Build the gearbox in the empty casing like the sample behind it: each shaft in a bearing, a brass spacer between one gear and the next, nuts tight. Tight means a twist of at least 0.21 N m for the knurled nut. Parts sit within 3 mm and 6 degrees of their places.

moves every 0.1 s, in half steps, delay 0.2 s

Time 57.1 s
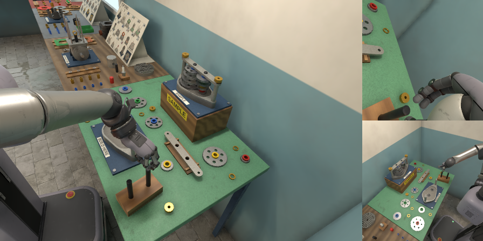C541 R490620340500600500589500455021t513523603i520556605m505558604r492533555e440543289

hold
R502508499
R506520498
R508534498t500499500
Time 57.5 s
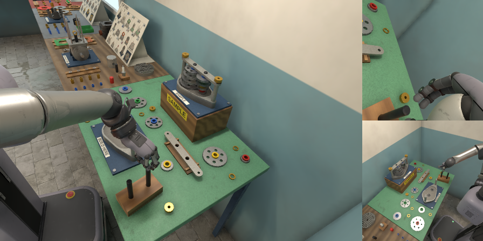C541 R490620340500600500589500455025t512521605i520559606m505559605r492534555e440543289

R508540498
R506536498
R502530499
R500518500
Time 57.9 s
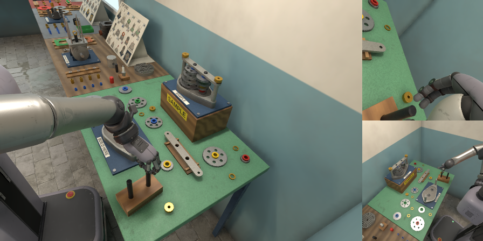C541 R492627340500600500589500455026t512520605i520559606m505559605r492534555e443545291

R498510501
hold
R499500502
hold
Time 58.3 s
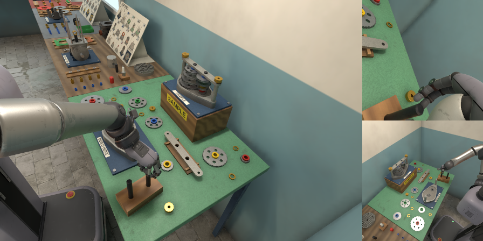C541 R492629340500600500589500455026t512520605i520559606m505559605r492534555e444546291

hold
Rt500505500i500494500m500495500
hold
Rt500505500i500494500m500495500
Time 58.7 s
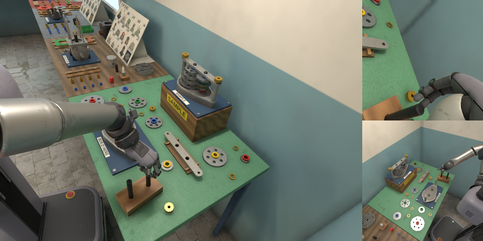C541 R492629340500600500589500455025t512521605i520558606m505558605r492534555e444546291

Rt500505500i500494500m500494500
Rt500504500i500494500m500495500
Rt500504500m500494500
Rt500503500i500498500m500498500
